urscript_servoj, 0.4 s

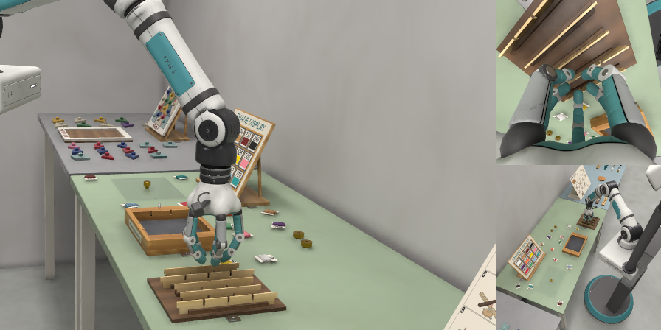R joints 25 62 79 0 39 -135, 618 -263 933, 0 0 -100, -33 94 0, 29, tips 0 -23 147, 21 -7 146, 13 18 147, -13 18 147, -21 -7 147. Torso joints 878. Base. Camera 628 -1532 1394, 4 98 -21, 100 -3 6
servoj([0.4423, 1.0874, 1.3720, 0.0011, 0.6814, -2.3545])
rq_move(209)
set_thumb([0.000, -0.023, 0.147])
set_index([0.021, -0.007, 0.146])
set_middle([0.013, 0.018, 0.147])
set_ring([-0.013, 0.018, 0.147])
set_little([-0.021, -0.007, 0.147])
set_torso([0.878])
set_base([0.000, 0.000, 0.0000])

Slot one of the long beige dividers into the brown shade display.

servoj([0.4433, 1.1634, 1.3386, 0.0014, 0.6395, -2.3556])
rq_move(208)
set_index([0.021, -0.007, 0.147])
set_middle([0.013, 0.019, 0.147])
set_ring([-0.013, 0.019, 0.147])
